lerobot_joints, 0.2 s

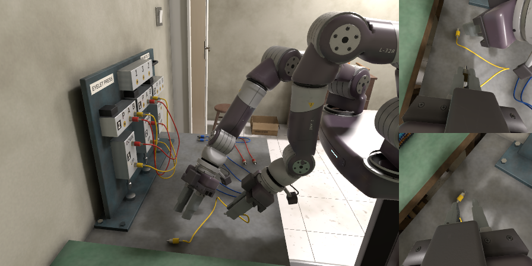R joints -35 66 5 74 -69 -9 59, 560 198 77, 42 48 -77, 74 -67 -1, 29. L joints 3 9 62 110 -2 -41 0, 422 201 98, 64 0 -77, 0 -100 0, 12. Torso joints 684. Base. Camera 430 777 592, 13 -90 -42, -99 -14 0
{"right_j1.pos": -34.7, "right_j2.pos": 66.0, "right_j3.pos": 4.7, "right_j4.pos": 73.9, "right_j5.pos": -68.8, "right_j6.pos": -9.3, "right_j7.pos": 58.7, "right_grip.pos": 31, "left_j1.pos": 2.8, "left_j2.pos": 9.3, "left_j3.pos": 62.0, "left_j4.pos": 109.5, "left_j5.pos": -2.4, "left_j6.pos": -40.8, "left_j7.pos": -0.5, "left_grip.pos": 13, "t1.pos": 683.7, "forward.pos": 0.0, "left.pos": 0.0, "turn_left.pos": 0.0}

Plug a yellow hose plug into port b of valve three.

{"right_j1.pos": -36.1, "right_j2.pos": 76.8, "right_j3.pos": -7.5, "right_j4.pos": 72.2, "right_j5.pos": -88.9, "right_j6.pos": -9.0, "right_j7.pos": 78.6, "right_grip.pos": 44, "left_j1.pos": 2.8, "left_j2.pos": 9.3, "left_j3.pos": 62.0, "left_j4.pos": 109.5, "left_j5.pos": -2.4, "left_j6.pos": -40.8, "left_j7.pos": -0.5, "left_grip.pos": 0, "t1.pos": 683.7, "forward.pos": -0.1, "left.pos": 0.0, "turn_left.pos": 0.0}
